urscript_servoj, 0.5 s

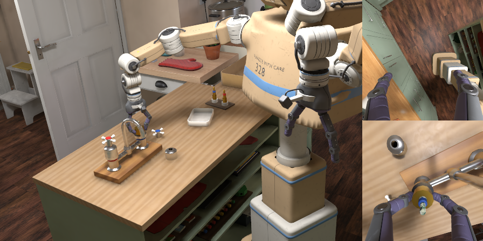R joints 77 53 -95 54 -73 3 92, 405 -528 120, 0 0 -100, 100 -1 0, 35, tips 0 -26 145, 0 26 146. L joints -22 146 23 81 -84 51 -162, 366 456 483, 2 0 -100, 0 -100 0, 126, tips 0 75 146, 0 -74 147. Torso joints 666. Base. Camera 1003 1102 1015, -39 -80 -45, -87 49 -10
servoj([1.3459, 0.9325, -1.6534, 0.9386, -1.2747, 0.0470, 1.5976]) # right
rq_move(185) # right
set_thumb([0.000, -0.026, 0.145]) # right
set_index([0.000, 0.026, 0.146]) # right
servoj([-0.3917, 2.5523, 0.3983, 1.4175, -1.4722, 0.8898, -2.8285]) # left
rq_move(0) # left
set_thumb([0.000, 0.075, 0.146]) # left
set_index([0.000, -0.074, 0.147]) # left
set_torso([0.666])
set_base([0.000, 0.000, 0.0000])

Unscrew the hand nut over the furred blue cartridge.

servoj([1.4590, 0.9283, -1.8953, 1.0008, -1.1788, 0.1553, 0.5601]) # right
rq_move(214) # right
set_thumb([0.000, 0.011, 0.125]) # right
set_index([0.000, -0.026, 0.113]) # right
servoj([-0.3944, 2.5552, 0.3967, 1.4124, -1.4722, 0.8927, -2.8317]) # left
set_base([0.000, 0.000, 0.0003])
